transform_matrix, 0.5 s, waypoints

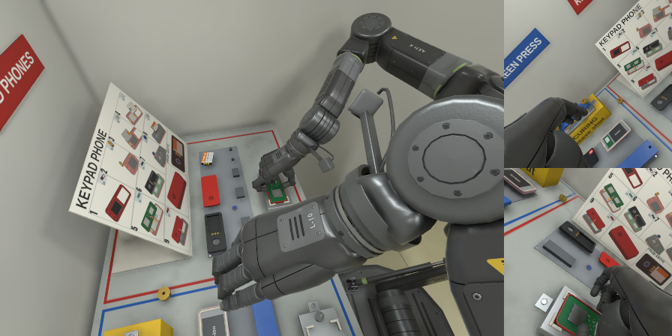R 462 -236 894, 0 1 -100, 99 16 0, 26, tips 16 18 107, 16 75 108, 7 43 74, -10 40 65, -22 39 59. L 500 78 1157, 0 0 -100, -100 0 0, 96, tips 15 12 123, 21 -106 124, 4 -106 125, -13 -107 122, -28 -104 102. Base. Camera 526 196 1470, -1 -67 -74, -100 4 -3
right matrix: -0.164 0.986 -0.002 0.462 0.986 0.164 0.007 -0.236 0.007 0.000 -1.000 0.894; gripper: 0.026; thumb: 0.016 0.018 0.107; index: 0.016 0.075 0.108; middle: 0.007 0.043 0.074; ring: -0.010 0.040 0.065; little: -0.022 0.039 0.059
left matrix: 0.001 -1.000 -0.002 0.500 -1.000 -0.001 0.002 0.078 -0.002 0.002 -1.000 1.157; gripper: 0.096; thumb: 0.015 0.012 0.123; index: 0.021 -0.106 0.124; middle: 0.004 -0.106 0.125; ring: -0.013 -0.107 0.122; little: -0.028 -0.104 0.102
base: 0.000 0.000 0.000

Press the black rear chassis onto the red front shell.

right matrix: -0.157 0.988 0.004 0.617 0.988 0.157 0.001 -0.133 0.001 0.004 -1.000 0.893; gripper: 0.031; thumb: 0.016 0.015 0.108; index: 0.016 0.079 0.108; middle: 0.007 0.043 0.073
left matrix: 0.001 -1.000 -0.002 0.501 -1.000 -0.001 0.002 0.080 -0.002 0.002 -1.000 1.157
